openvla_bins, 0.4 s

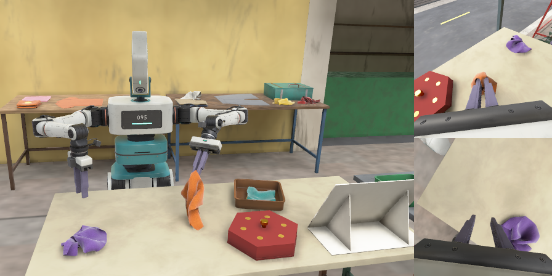R -515 223 1541, -4 95 30, 67 25 -70, 45. L -48 153 1546, -30 86 -42, -92 -15 35, 9. Base. Camera 1606, 4 -95 -30

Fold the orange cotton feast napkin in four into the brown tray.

128 128 128 128 128 128 90 106 80 133 128 128 128 0 128 128 128
